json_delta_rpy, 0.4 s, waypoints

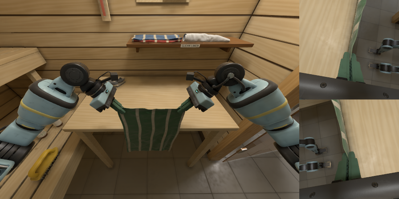R 507 -136 938, 1 55 -84, 100 0 1, 2. L 505 119 938, 0 -54 -84, -100 0 -1, 2. Base. Head 0 42. Camera 212 0 1263, 75 0 -67, 0 -100 0

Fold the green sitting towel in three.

{"right": {"position": {"x": 2.1, "y": 0.0, "z": -1.0}, "rotation": {"roll": 0.0, "pitch": 0.5, "yaw": 0.0}, "grip": 0.00}, "left": {"position": {"x": 2.4, "y": 0.0, "z": -1.3}, "rotation": {"roll": 0.0, "pitch": 0.2, "yaw": 0.0}, "grip": 0.00}, "base": {"forward": 57.8, "left": -1.4, "turn_left": -0.2}, "head": {"pan": -0.1, "tilt": 0.0}}
